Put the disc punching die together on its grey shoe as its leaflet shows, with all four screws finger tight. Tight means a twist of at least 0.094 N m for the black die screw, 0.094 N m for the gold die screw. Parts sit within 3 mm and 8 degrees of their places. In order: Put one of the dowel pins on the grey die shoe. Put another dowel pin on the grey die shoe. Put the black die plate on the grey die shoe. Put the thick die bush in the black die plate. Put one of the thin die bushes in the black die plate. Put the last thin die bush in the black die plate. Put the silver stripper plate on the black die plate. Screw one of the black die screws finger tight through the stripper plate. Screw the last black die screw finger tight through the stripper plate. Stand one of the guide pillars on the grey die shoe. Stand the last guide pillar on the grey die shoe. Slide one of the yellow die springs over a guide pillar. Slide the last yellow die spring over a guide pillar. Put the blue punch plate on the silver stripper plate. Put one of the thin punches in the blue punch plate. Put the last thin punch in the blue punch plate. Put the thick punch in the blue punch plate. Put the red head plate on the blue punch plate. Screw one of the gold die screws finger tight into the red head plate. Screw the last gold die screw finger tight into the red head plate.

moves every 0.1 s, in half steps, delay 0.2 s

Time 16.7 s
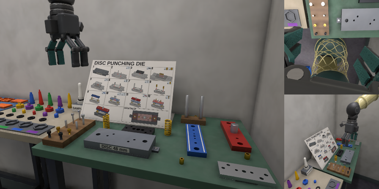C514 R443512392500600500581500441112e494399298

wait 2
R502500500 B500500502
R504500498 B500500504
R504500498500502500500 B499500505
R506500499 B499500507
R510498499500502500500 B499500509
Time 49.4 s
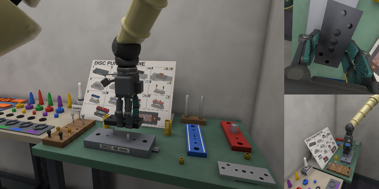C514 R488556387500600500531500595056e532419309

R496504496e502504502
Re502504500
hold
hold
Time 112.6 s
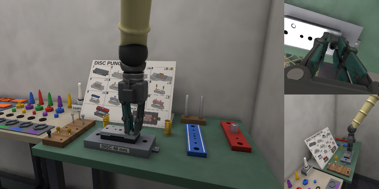C514 R494560382500600499598500478019e502402316

R502500500500384500500
R500498502500386500500e594558468
R498498500500386500500
R500500500500384500500e583564473
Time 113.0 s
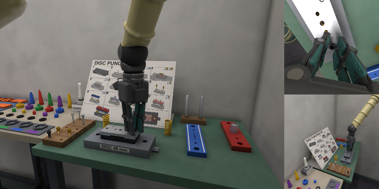C514 R494560382500600499579501561019e522411308

R500500500500386500500
R500500500500388500500
R498500500500390500500e558560482
R498500500500390500500
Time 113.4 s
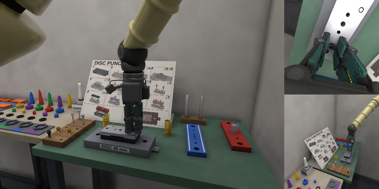C514 R494560382500600499505501600019e540425302

R500500500500408500500
R500500500500430500481e529534491
R498498500500460500500
R498500500500486500500
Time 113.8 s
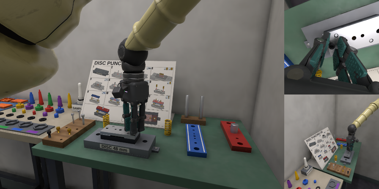C514 R494560382500600499434500575019e550436299

hold
hold
hold
R500500500500524500500
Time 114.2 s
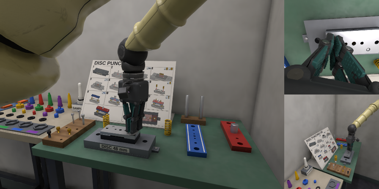C514 R494560382500600499421500561005e553439299

R498500500500552500500
R498500500500580500500e471464507
R498500500500600500500
R498500500500608500500e452446515
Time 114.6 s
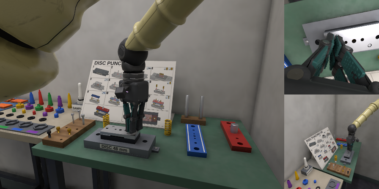C514 R494560382500600499440500580004e549434299

R498502500500612500500
R498502500500612500500e435440523
R496502500498614500500
R496502500498616500500e418440529
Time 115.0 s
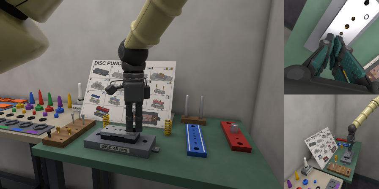C514 R494560382499600500517500599004e537422303

R496502500498616500500
R496504500498616498500e406444536
R496504500498616498500
R496504498498618500500
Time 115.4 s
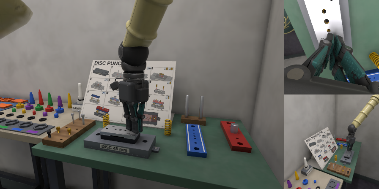C514 R494560382499600500580501560004e524412307

R494504497498616500500
R494506497498616500500e401468542
R494506497498614500500
R494506497498614500500
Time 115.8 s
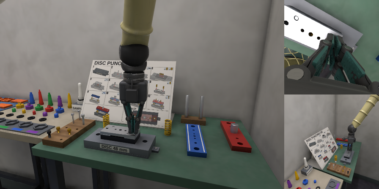C514 R495559382499600500594501466003e498401317

R494506497496616500500e415488539
R492506497496618500500
R492506497498616502500
R492506497498616502500
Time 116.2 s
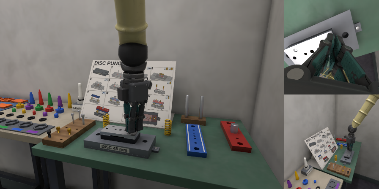C514 R495559382500600500545500411003e484398322

R492508497498616500500
R492508497496614500500e419508537
R492508497496618500500
R492508497498616500500
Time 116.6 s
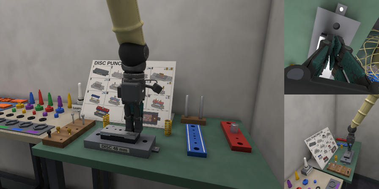C514 R495559382500600500461500408003e466397329

R492508497498616500500
R492508497496616502500e411528545
R492508497496614502500e413532545
R492510497498596500500e423532540
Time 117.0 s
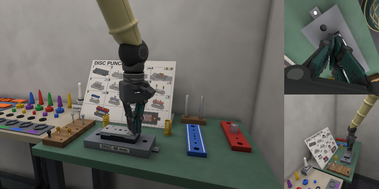C514 R495559382500600500404500471003e448400337

R490510497498572500513
R492510497498540502500
R492510497498514502500
R496510496
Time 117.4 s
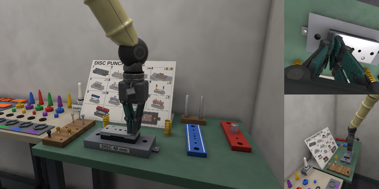C514 R495559382501600501409500541004e432406344

hold
hold
R496508496498476502500
R496508496498448502500
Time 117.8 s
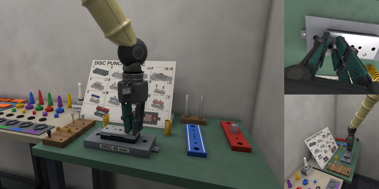C514 R494559383501600501412500547018e430407345

R496508496500420502500
R496504498500396502500
R496502498500386502500e596472464
R498502502500384502500
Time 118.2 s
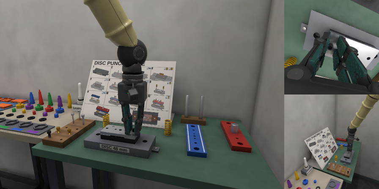C514 R494560382501600500401501515019e437404342

R500502502500386502500
R500502502500386502500
R498502500500386502500e586492467
R498502500500388502500
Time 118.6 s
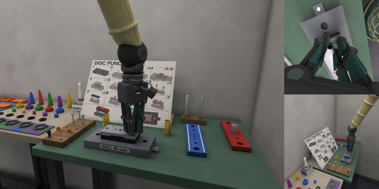C514 R494560382500600500423500436019e456398334

R500500500502390500500
R500500502502386500500e584502469
R500500500500388502500
R502500500500390502500
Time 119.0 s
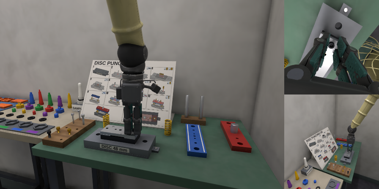C514 R494560382500600500509500400019e478397325

R500500500500388500500
R498500500500388500500e586520467
R498498500500390500500
R502498500502388500500
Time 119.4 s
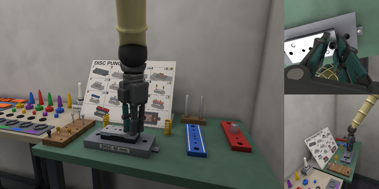C514 R494560382500600499574500433019e491399321

R500500500502388500500e598536464
R500500500500388500500
R502500500500388500500
R500498500500386500500
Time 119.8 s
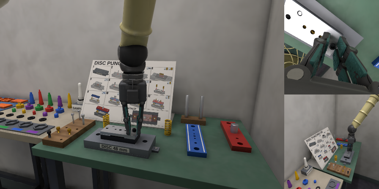C514 R494560382500600500599500511019e511406313

R498498500500388500500e590560470
R500500500500388500500
R502502500500390500500
R500500500500388500500e569562477
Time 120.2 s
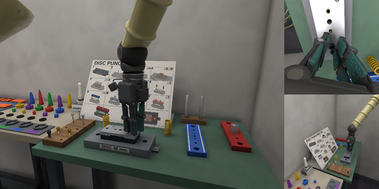C514 R494560382500600499557501582019e530417306

R498498500500388500500
R498500500500390500500e554558484
R500500500500410500500
R500500500500436500481
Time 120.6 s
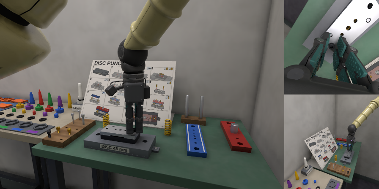C514 R494560382500600499468500595019e548433300

R498498500500466500500
hold
hold
hold
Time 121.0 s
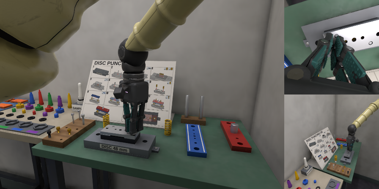C514 R494560382500600500433500574008e551437299

hold
R498500500500524500500e496494502
R498500500500552500500
R498500500500580500500
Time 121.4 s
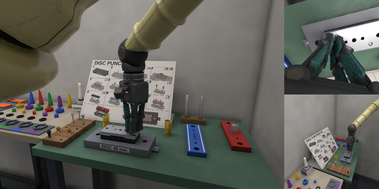C514 R494560382500600499433500574006e551437299

R498500500500600500500e456452513
R498500500500610500500
R498502500500612500500e439442522
R498502500498614500500
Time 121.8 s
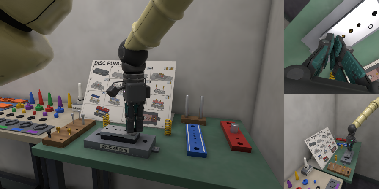C514 R494560382499600500482500598005e545430301

R496502500498614500500e422440530
R496502500498614500500
R496504500498614500500e410444534
R496504500498614498500
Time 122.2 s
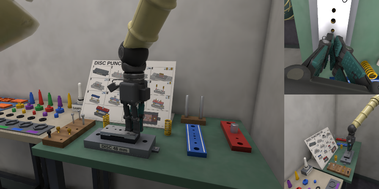C514 R494560382499600500561501579005e531417306

R496504500498612498500e403454538
R494504499498612500500
R494506497498612500500
R494506497498614500500
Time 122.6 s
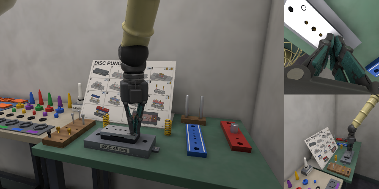C514 R495560382500600500600500505005e511406312

R494506497498614500500e411480541
R494506497498612500500
R494506497498612500500
R492506497496612500500e419496537
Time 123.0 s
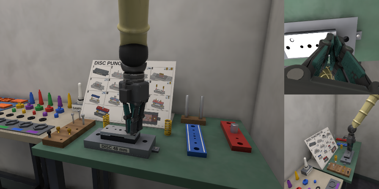C514 R495560382500600500570500429005e491399320

R492506497496614500500
R492508497498612500500
R492508497498612502500
R492508497498614502500e426510536
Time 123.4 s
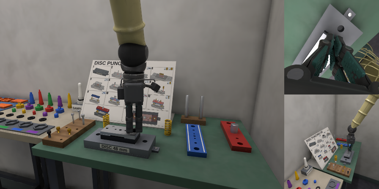C514 R495560382500600500493500400005e474397327

R492508497498612500500e423512538
R492508497496612500500
R492508497496612502500
R492508497496612502500
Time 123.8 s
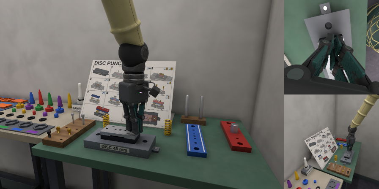C514 R495559382500600501421501439005e457398333

R492510497496608500500e413534543
R490510497498590500500e428532536
R492510497498566500513e445528528
R492510497498534502500e472518519
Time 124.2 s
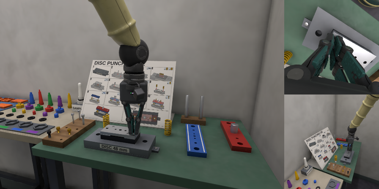C514 R495559382500600500402500518005e439403341

Re493510511
R496510496498500502500
R496506498
hold
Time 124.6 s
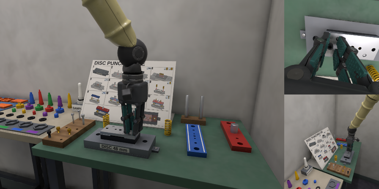C514 R494560383500600500412500547019e431406345

hold
R496506498500476502500
R496506498500448502500
R498506498500418502500e573474476
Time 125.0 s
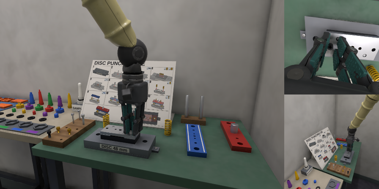C514 R494559383500600500412500547019e431407345

R500506500500396502500
R498506500500386502500
R498506502500386502500e594482468
R498504502500386502500
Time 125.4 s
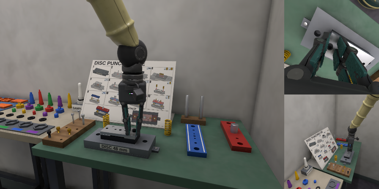C514 R494560382500600500400500494019e443401339

R498504502500386502500
R498504500500384502500
R498504502500386502500e587498473
R498504502500388502500
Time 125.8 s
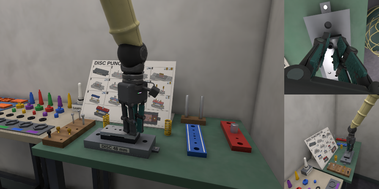C514 R494560382500600500439500421019e461398332

R498504500500388502500
R498502500500386502500e588510469
R500502500500388500500
R500502500500390500500e588516469
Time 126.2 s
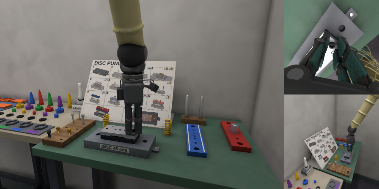C514 R494560382500600500520500402019e478397325

R498502498500390502500
R500502500500388502500
R502500498500388500500
R500502500500386500500e594538470
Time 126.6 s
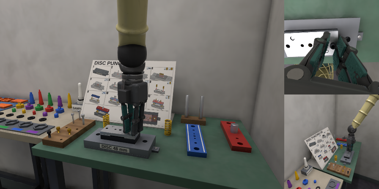C514 R494560382500600500586500449019e497401318

R500500500500388500500
R502500502500388500500e596552468
R500500502500388500500
R498500500500388500500e586560471
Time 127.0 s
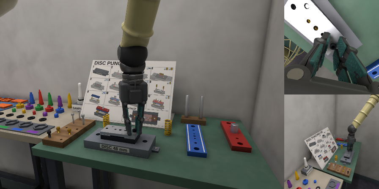C514 R494560382500600499595501531019e517408311

R500500500500388500500
R500500500500388500500e575562476
R500500500500390500500
R498500500500388500500e560560480
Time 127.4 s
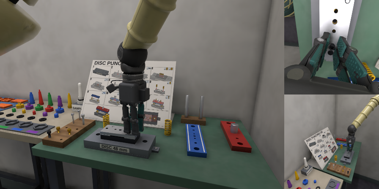C514 R494560382500600499539501592019e536421304

R498498500500390500500
R500500500500412500500
R500500500500436500481e527532491
R498500500500466500500
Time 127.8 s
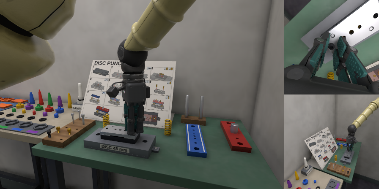C514 R494560382500600499458500591019e548434300

R500500500500488500500
hold
hold
hold
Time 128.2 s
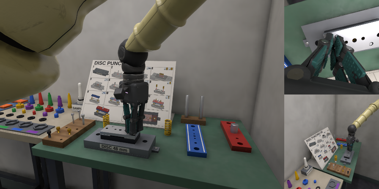C514 R494560382500600499432500574007e552438299

R498500500500524500500
R498500500500552500500
R498500500500578500500e471464509
R498500500500598500500
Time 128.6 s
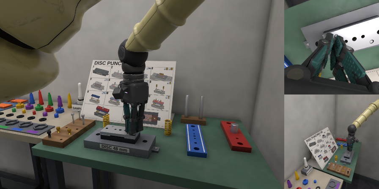C514 R494560382500600499442500582007e551437299

R498500500500606500500e448444516
R498500500498612500500
R498500500498612500500e433440525
R496500500498612498500e427440526
